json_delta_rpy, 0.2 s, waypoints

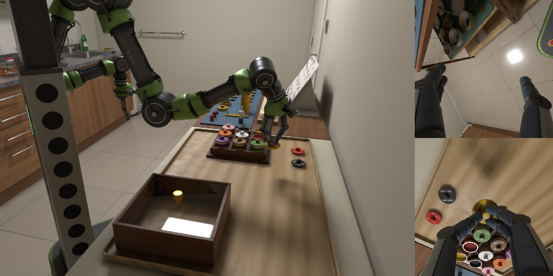R 470 -559 121, 0 0 -100, -100 9 0, 3, tips 0 -10 145, 12 11 147, -12 9 146. L 308 218 56, 57 0 -82, -82 0 -57, 126, tips 0 75 145, 12 -74 147, -12 -74 147. Base. Camera -215 -1165 510, 52 76 -40, 82 -57 1

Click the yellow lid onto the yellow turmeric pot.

{"right": {"position": {"x": 37.8, "y": 60.3, "z": 10.9}, "rotation": {"roll": 0.4, "pitch": -0.3, "yaw": 3.5}, "grip": 0.00, "thumb": {"thumb_x": 0.0, "thumb_y": 7.9, "thumb_z": -3.2}, "index": {"index_x": 0.0, "index_y": -7.8, "index_z": -2.9}, "middle": {"middle_x": 0.0, "middle_y": -5.4, "middle_z": -2.2}}, "left": {"position": {"x": -0.2, "y": -0.2, "z": 0.1}}, "base": {"forward": 0.0, "left": -0.1, "turn_left": 0.0}}
